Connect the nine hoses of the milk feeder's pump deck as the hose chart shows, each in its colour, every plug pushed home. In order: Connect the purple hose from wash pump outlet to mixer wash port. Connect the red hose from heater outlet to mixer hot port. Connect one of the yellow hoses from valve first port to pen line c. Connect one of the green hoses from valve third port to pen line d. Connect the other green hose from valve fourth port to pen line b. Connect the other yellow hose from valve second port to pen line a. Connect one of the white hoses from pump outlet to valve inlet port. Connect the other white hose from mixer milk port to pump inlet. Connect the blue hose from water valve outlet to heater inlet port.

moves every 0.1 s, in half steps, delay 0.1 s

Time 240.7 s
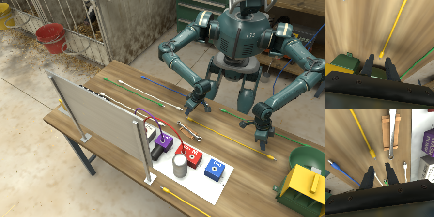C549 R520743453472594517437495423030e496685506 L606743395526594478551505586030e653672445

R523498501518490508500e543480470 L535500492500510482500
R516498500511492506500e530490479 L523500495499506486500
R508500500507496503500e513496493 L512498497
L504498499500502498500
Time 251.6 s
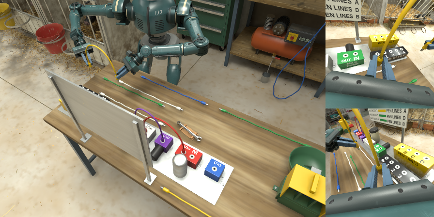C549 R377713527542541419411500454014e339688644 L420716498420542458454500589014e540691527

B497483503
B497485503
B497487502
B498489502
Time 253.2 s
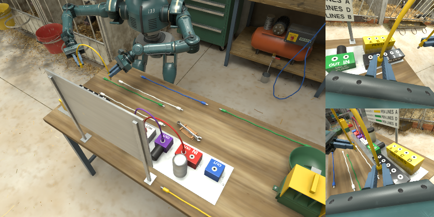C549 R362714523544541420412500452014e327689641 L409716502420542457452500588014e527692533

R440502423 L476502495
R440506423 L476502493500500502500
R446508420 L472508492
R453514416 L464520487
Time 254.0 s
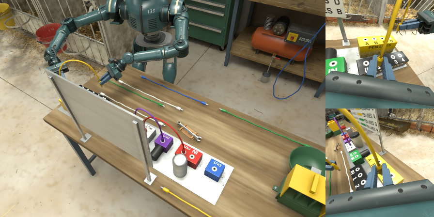C549 R347722489544541420412500452014e333697607 L392729495420541457453500588014e510699533

R516532453 L458544476
R516526460 L460532478
R513522466 L465522479
R510518473 L471516482
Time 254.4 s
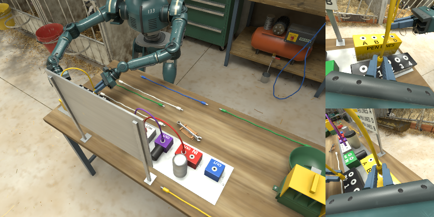C549 R350728479544541420412500452014e338701597 L384737490420541457452500588014e499702535

R505510487 L485508489
hold
L500500502
R500500500
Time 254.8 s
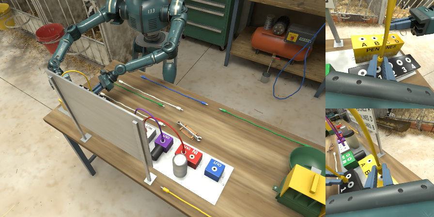C549 R351729478543541420412500452014e339702595 L382738489420541457452500588014e496702536

L500500500
hold
hold
R502502502 L500502500
R504504501500502500500e497494503 L498506502
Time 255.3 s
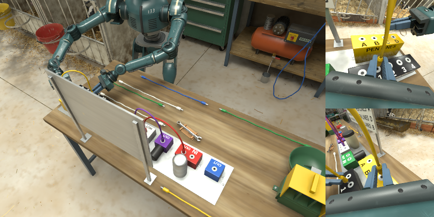C549 R351729478543541420412500452014e340702595 L382738489420541457452500588014e496702536

R503506503 L497508503500502500500
R501504504 L498508502
R500506502 L498510502
R502510500 L500512500
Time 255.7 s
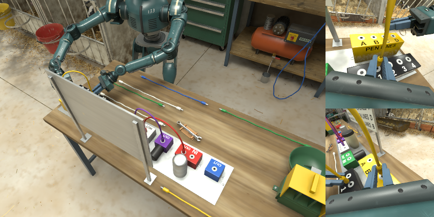C549 R352730478543541419412500453014e339701596 L382739489419541457453500588014e496703536

R502512500 L500512500
R500512500 L500514500
R500516500 L500518500
R500522500502500502500 L500522498500500498500
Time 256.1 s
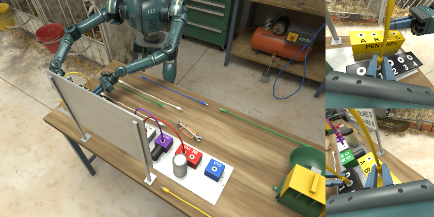C549 R352733478543541419412500453014e339703596 L382742489419541457453500588014e496706537

R498532500504498501500 L501530496501498496500
R498540500506498501500 L501540496
R496548501 L501546494
R497552503 L502552491503498495500
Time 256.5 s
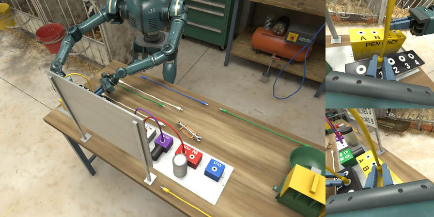C549 R352735478543540419412500453014e341705595 L382744489419540457453500588014e495708538

R496560501509498502500 L502560491
R496566501 L502564489506498490500
R496562501517498504500 L500560490509498486500
R496558501522498507500 L500556492510496481500e475468497
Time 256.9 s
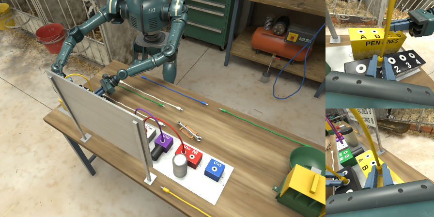C549 R352736478543538418412499453014e342706594 L382746489418538457453500588014e494709538

R498552500 L502552491e483474498
R496544501511498504500 L503542493506498489500e496498501
R497532503506500501500 L501530496503498493500e502504502
R498518502504500501500 L500518498501500496500e502502500
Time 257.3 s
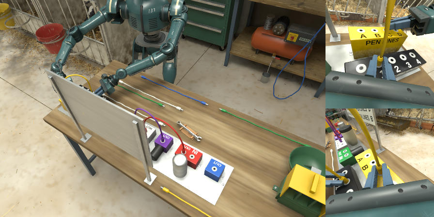C549 R352736478543542420412500453014e341705594 L382746489419541457453500588014e494707537

R498506502502500502500 L500508498500500498500e504500499
R501494504500500502500 L500496500500500500500e506498499
R501490504500500500500 L500492500
hold
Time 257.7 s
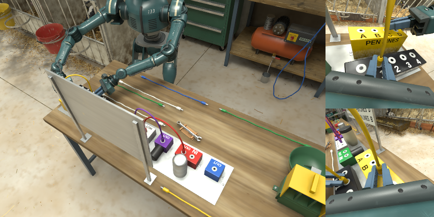C549 R352736478542541419412500453013e340705596 L382746489420541457453500588014e495707537

L500492500498500500500
R501488504
hold
R501488504498500500514 L500492500498500502513
hold
